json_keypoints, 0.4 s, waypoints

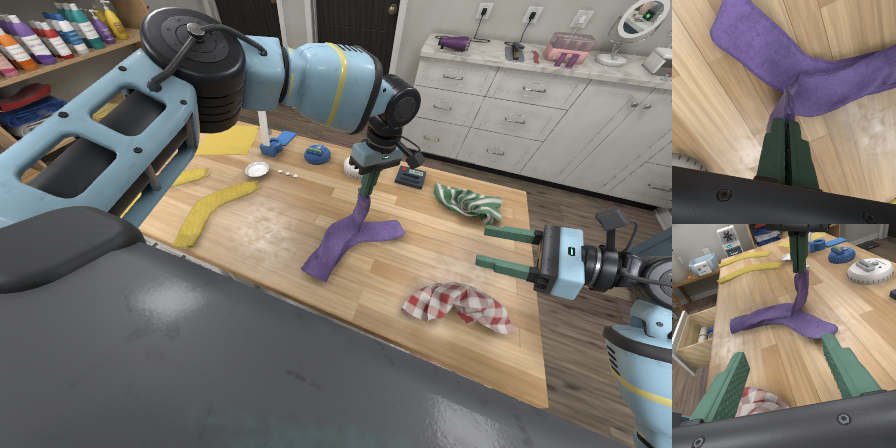R 464 -142 1017, 17 92 -34, 98 -18 -2, 68. L 560 118 979, -12 11 -99, -79 59 16, 2. Base. Head 22 52. Camera 139 28 1384, 57 23 -79, 38 -93 0
{"right": {"points": [443.8, -253.3, 1058.0, 420.3, -134.3, 1017.6, 507.1, -150.4, 1016.0]}, "left": {"points": [574.4, 104.6, 1097.3, 551.0, 124.5, 980.8, 568.5, 111.3, 977.1]}, "base": [0.0, 0.0, 0.000], "head": [0.384, 0.907]}

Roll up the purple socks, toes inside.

{"right": {"points": [443.9, -253.5, 1057.9, 420.3, -134.5, 1017.6, 507.1, -150.6, 1016.0]}, "left": {"points": [571.3, 80.5, 1069.5, 552.5, 100.8, 952.3, 566.0, 86.4, 949.3]}, "base": [0.0, -0.1, 0.000]}
